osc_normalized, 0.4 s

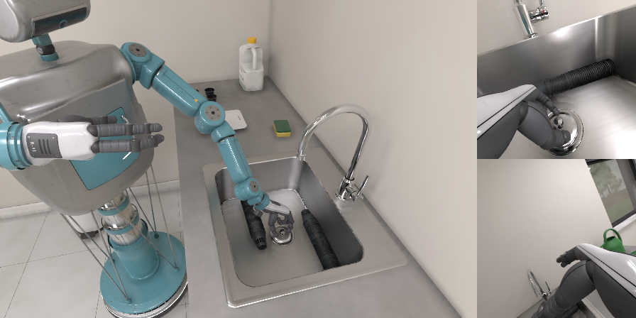R 452 -97 1357, 6 95 -31, 99 -2 15, 96, tips 15 -12 123, 21 106 124, 4 106 125. L 630 247 765, 32 -26 -91, -62 -79 0, 21, tips 15 -22 124, 15 -74 125, 7 -43 69. Camera 792 -307 1589, -41 64 -65, 85 53 -1

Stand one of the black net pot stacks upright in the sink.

[0.000, 0.000, 0.000, 0.000, 0.000, 0.000, -1.00, 0.000, 0.000, 0.000, 0.000, 0.000, 0.000, 0.000, 0.000, 0.000, 0.012, 0.022, 0.216, 0.000, 0.000, 0.000, 0.29, -0.001, 0.055, 0.000, 0.003, -0.041, 0.000, 0.000, -0.004, 0.015]
